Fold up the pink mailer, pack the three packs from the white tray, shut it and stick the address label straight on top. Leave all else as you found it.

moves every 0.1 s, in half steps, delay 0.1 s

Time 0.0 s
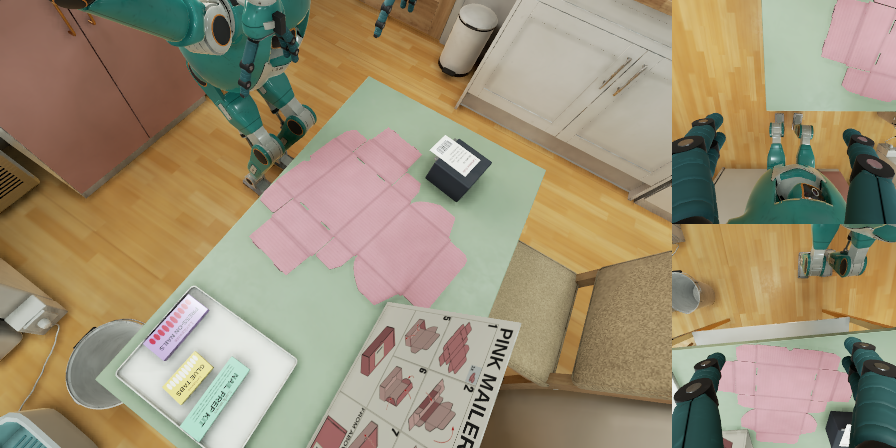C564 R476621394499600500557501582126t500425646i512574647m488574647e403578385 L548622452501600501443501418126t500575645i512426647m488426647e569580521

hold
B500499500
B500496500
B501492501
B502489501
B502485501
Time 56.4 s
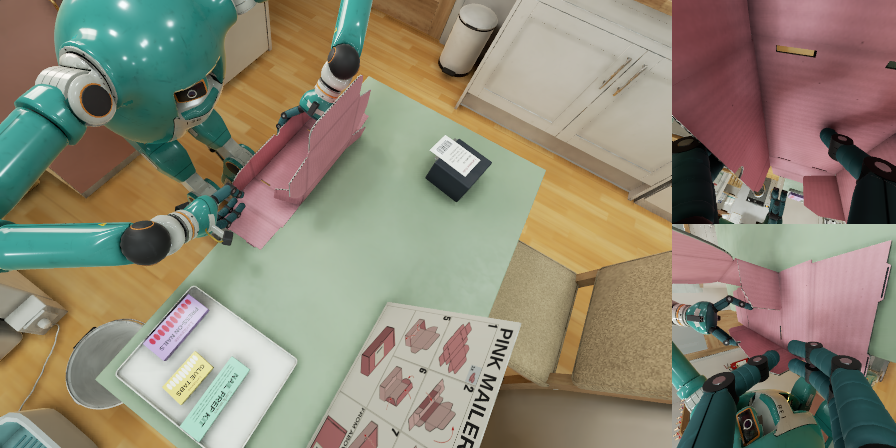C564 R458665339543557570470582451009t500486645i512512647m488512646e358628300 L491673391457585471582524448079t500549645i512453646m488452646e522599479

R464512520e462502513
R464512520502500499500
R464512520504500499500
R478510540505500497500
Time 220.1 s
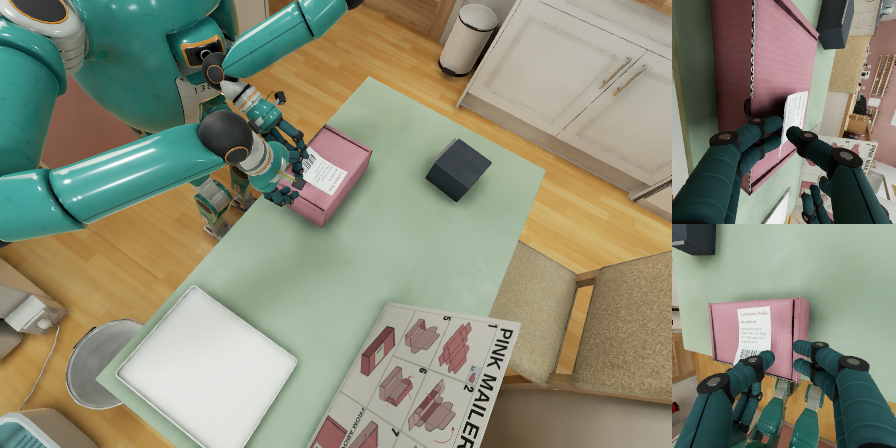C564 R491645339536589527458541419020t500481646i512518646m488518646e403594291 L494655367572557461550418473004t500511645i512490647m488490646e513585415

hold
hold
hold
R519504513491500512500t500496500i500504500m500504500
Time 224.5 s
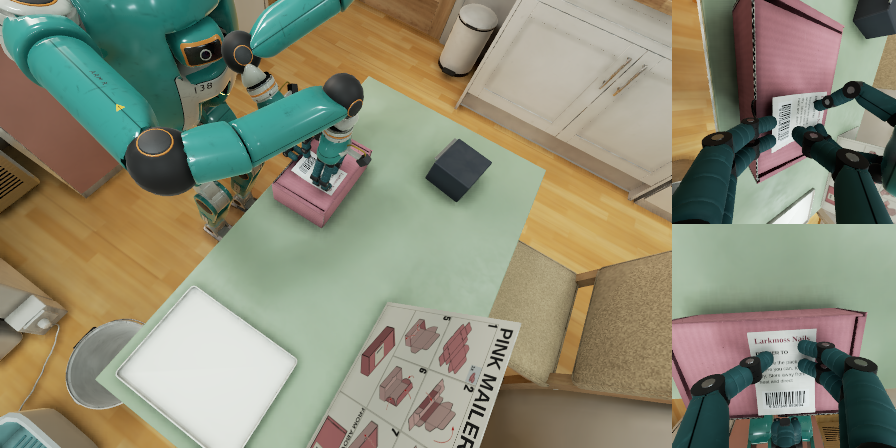C564 R511659356499600498448498415026t500480643i512523645m488523645e450597315 L494654368548582470570443456018t500518646i512483647m488483647e522579428

L480478522512500519500
Rt500496502i500500501m500500501 L488460532511502523500
Rm500501501 L514462551505504524500
Rt500495502i500501501 L545474569499504522500e548486623
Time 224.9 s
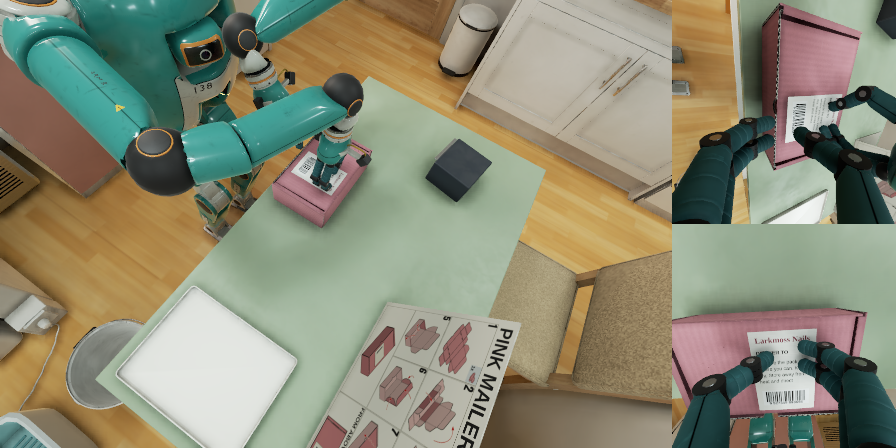C564 R511659356499600498448498415026t500480644i512523646m488523646e450597315 L489648375533591477578459452020t500519645i512482647m488482647e527576438

Rt500495501 L560480576495504521500e545490647
L562480577493506519500e530492656
L559480578493506519500e513498658
L559480578493504519500e496494660
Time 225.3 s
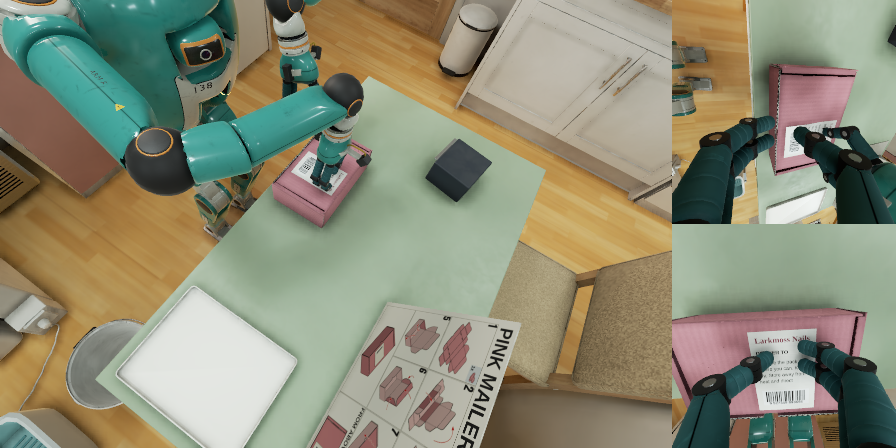C564 R512659356499600498448498415026t500480644i512523646m488523646e450597315 L499644389520594473581469450020t500519645i512482647m488482647e533575463

L560482576493504519500
L557480571494504517500
L535488543497504512500
L513498513
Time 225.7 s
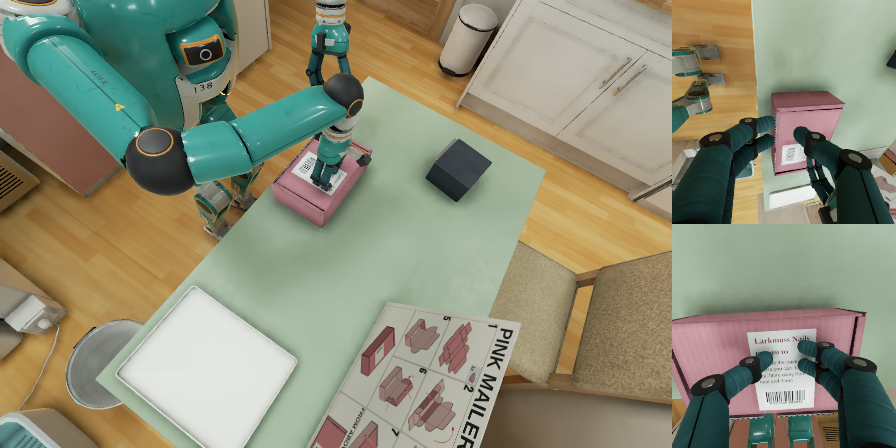C564 R512659356499600498448498415026t500479644i512523646m488523646e450597315 L511640406505594467583478449020t500519645i512482647m488482647e530574495

hold
hold
hold
hold
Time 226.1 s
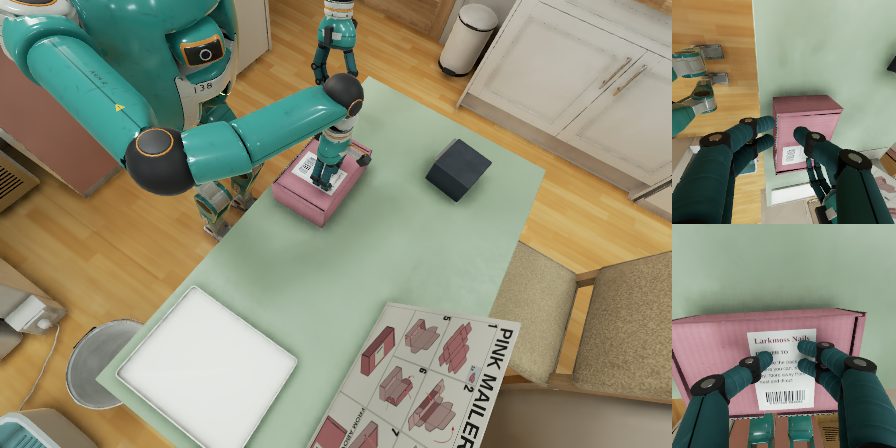C564 R512659356499600498448498415026t500479644i512523646m488523646e450597315 L512640408503594467583479448020t500519645i512482647m488482647e529574499

L504500499
L504502499
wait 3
R500508502
R497498503
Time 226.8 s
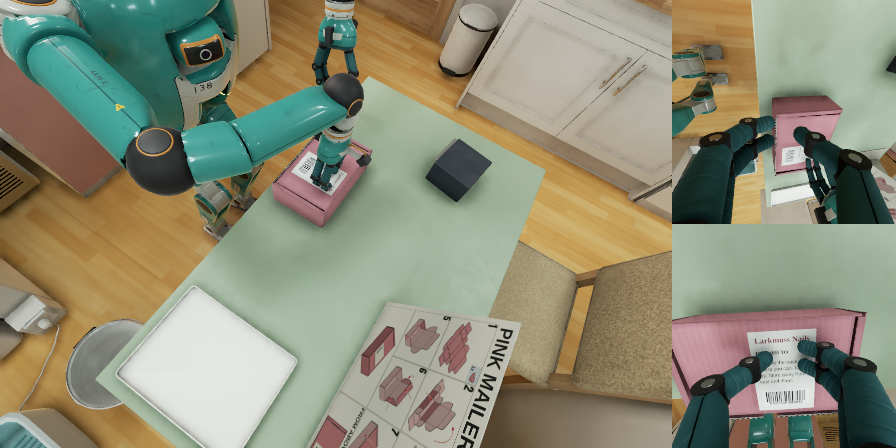C564 R512659355499600498448498415026t500479644i512523646m488523646e450597315 L513640408503594467583479448020t500519645i512482647m488482647e529574499

R495488503
R493480504
R476486515t500499501i500501500m500501500
R461500524
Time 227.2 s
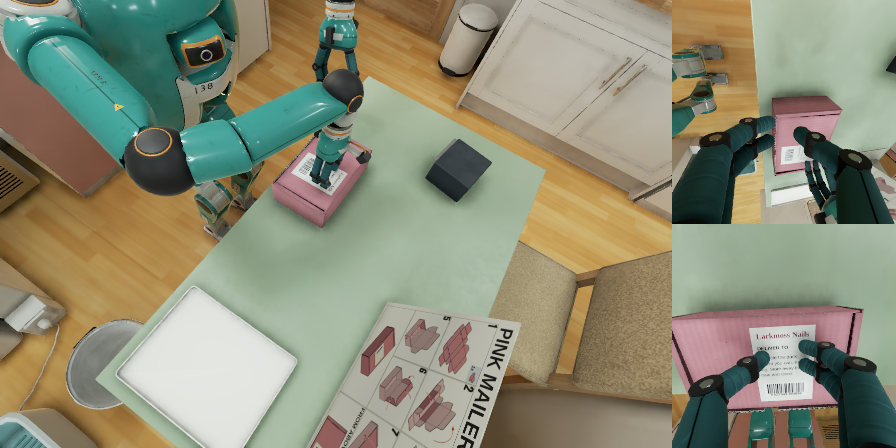C564 R511656356499600499448498415031t500476645i512524646m488524647e450596315 L513640408503594467583479448020t500519645i512482647m488482647e529574499

R469514519t500499500
R486520509
R495524503
R498522501
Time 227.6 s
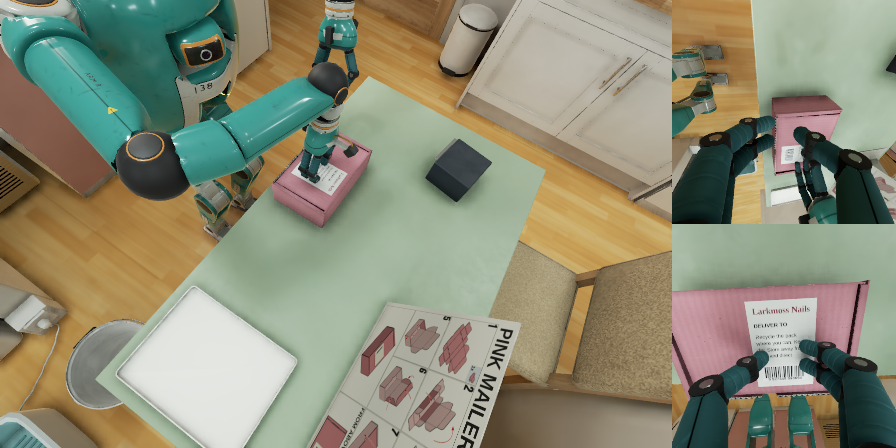C564 R505658360499600498448498415033t500475645i512525646m488525647e448597313 L513640408503594467583479448020t500519645i512482647m488482647e529574499

R498518500
Rt500499501
R498508501
R496500501i500499501
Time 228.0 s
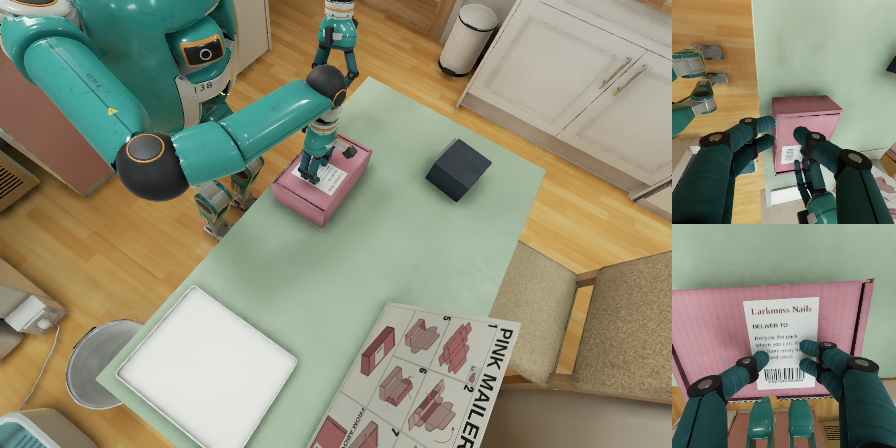C564 R505659360500600498448499415033t500475645i512525646m488525646e448597313 L513640408503594467583479448020t500519645i512482647m488482647e529574498

R495490503
R491484504t500499501
R473486516
R457498526e492492492
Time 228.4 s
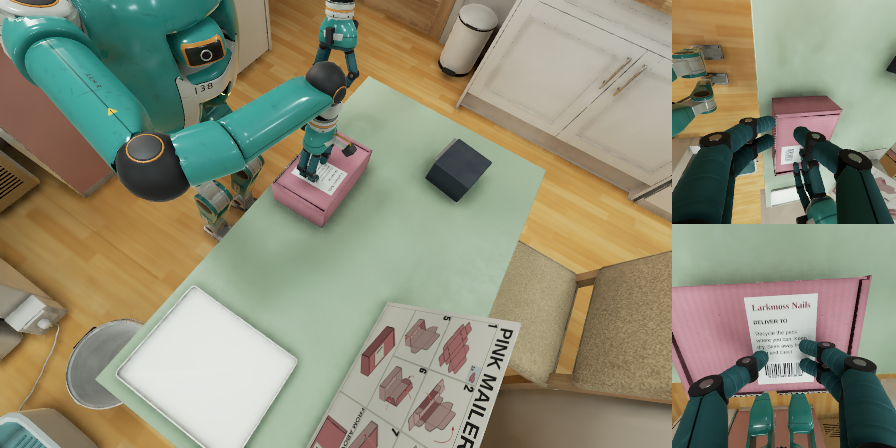C564 R503657361499600499448498415034t500474646i512524647m488525647e447596312 L513640408503594467583479448020t500519645i512482647m488482647e529574499

R466512521
R486520509
R497524503t500501499
R500524502
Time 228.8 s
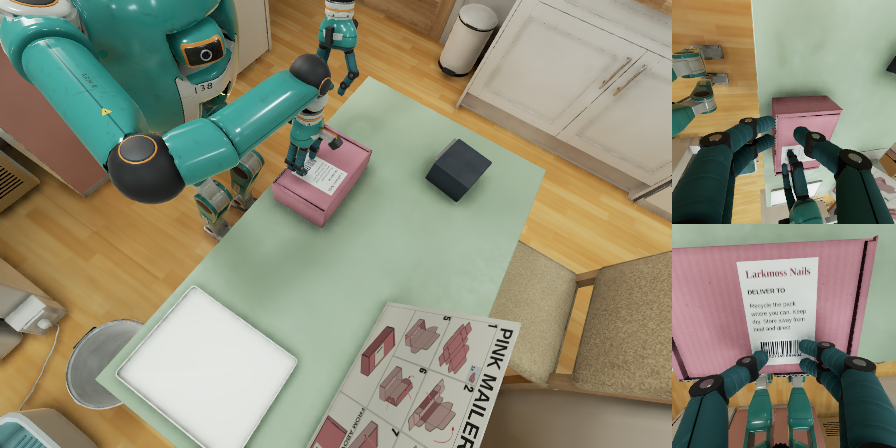C564 R497659364499600498448498415034t500474646i512524647m488525647e446596311 L513640408503594467583479448020t500519645i512482647m488482647e529574499

R498522500
hold
Rt500499501
hold
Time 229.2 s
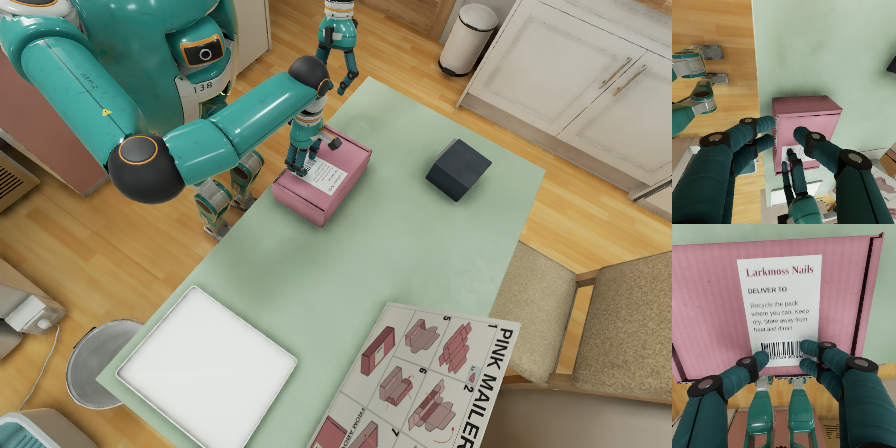C564 R497659365500600498448499415033t500475645i512525646m488525646e446597312 L513640408503594467583479448020t500519645i512482647m488482647e529574498

hold
R496498499 L507492506t500508500i500492500m500492500
R496476499t500493501i500505501m500505500 L509484513t500517500i500483500m500483500
R494454492503500497500t500484500i500515500m500514500 L509480514t500519500i500481500m500481500
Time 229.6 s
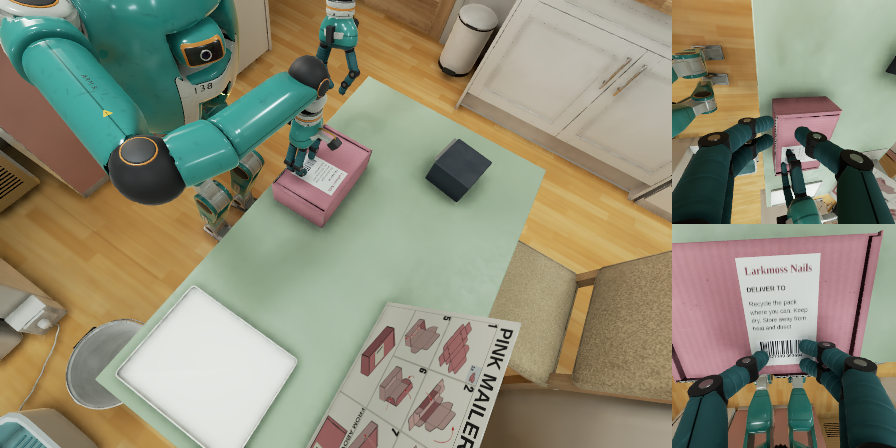C564 R497659365499600499448498415034t500474645i512524647m488525647e446597311 L513639409503595467583479448027t500523645i512479647m488479647e529574499

R488442483507500489500t500487500i500513500m500513500 L507482514
R475442467512498484500t500492500 L504490507
R468444455516498477500
R465444450517498473500
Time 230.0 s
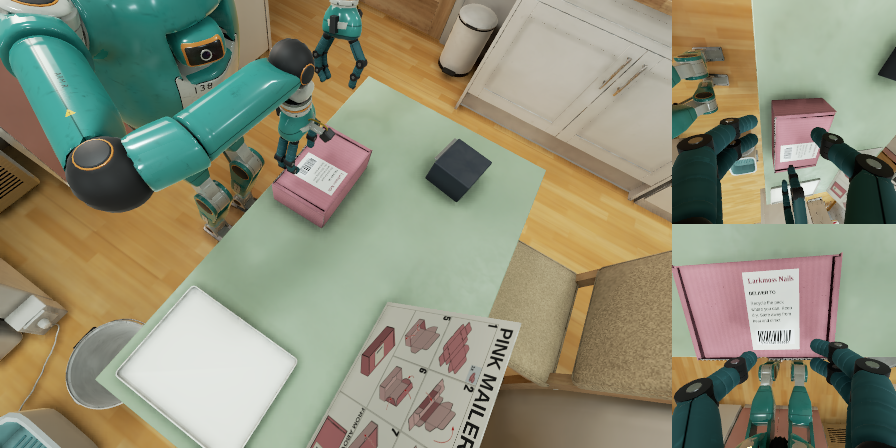C564 R492645358511599506449511415060t500461646i512537647m488538647e433591302 L515636411503594467583479448059t500539645i512463647m488463647e527572503

R462442452517498473500
R462442452516496475500
R466448455516496477500
R480468472512498486500
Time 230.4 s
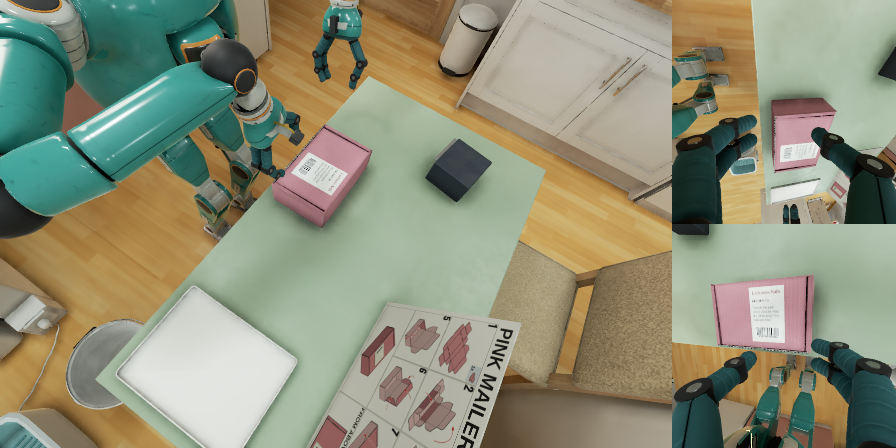C564 R486633350528594517454529416060t500461646i512538647m488538647e415588294 L515636411503594467583479448060t500539645i512462647m488462647e527572503

R494490490
R502500500500500500500
R502502500
L500500500
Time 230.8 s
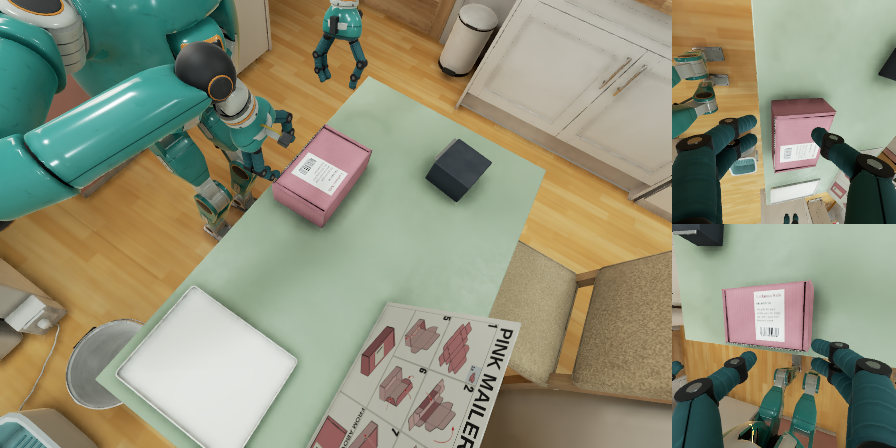C564 R484631347532592520456534417060t500461646i512538647m488538647e406586292 L515636411503594467583479448060t500539645i512462647m488462647e527572503

hold
hold
hold
hold
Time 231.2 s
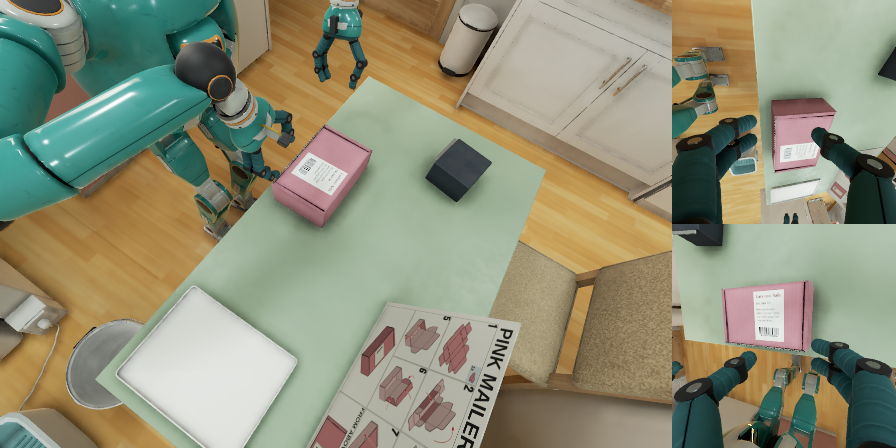C564 R484631347532593520456534417060t500461646i512538647m488538647e406586292 L515636411503594467583479448060t500539645i512462647m488462647e527572503

hold
hold
hold
hold
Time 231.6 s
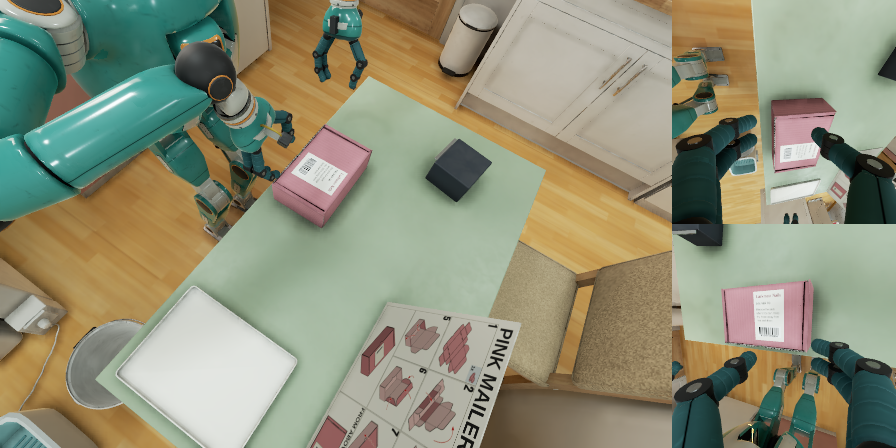C564 R484631347532593520456534417060t500461646i512538647m488538647e406586292 L515636411503594467583479448060t500539645i512462647m488462647e527572503

done
